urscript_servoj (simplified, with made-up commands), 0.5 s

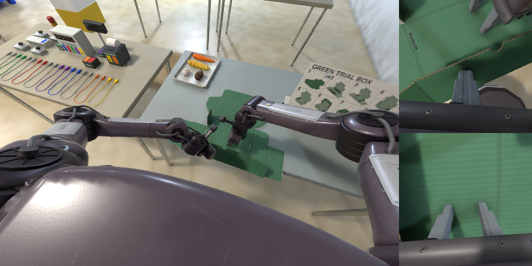R joints 78 10 -117 69 -52 3 62, 503 -16 816, 0 14 -99, 100 -1 0, 39. L joints 42 46 -81 115 -39 -49 94, 408 64 858, 40 -24 -88, -50 -86 0, 0. Torso joints 813. Base. Camera 117 22 1508, 47 16 -87, 32 -95 0
right: servoj([1.3652, 0.1789, -2.0345, 1.1961, -0.9048, 0.0504, 1.0749])
right: rq_move(165)
left: servoj([0.7340, 0.8055, -1.4175, 2.0001, -0.6822, -0.8509, 1.6354])
left: rq_move(255)
set_torso([0.813])
set_base([0.000, 0.000, 0.0000])

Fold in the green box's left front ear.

right: servoj([1.3456, 0.1720, -2.0458, 1.1757, -0.8902, 0.0521, 1.0620])
right: rq_move(162)
left: servoj([0.7048, 1.0738, -1.5898, 2.1778, -0.4679, -0.7915, 1.3921])
left: rq_move(254)
set_base([0.000, 0.000, 0.0004])
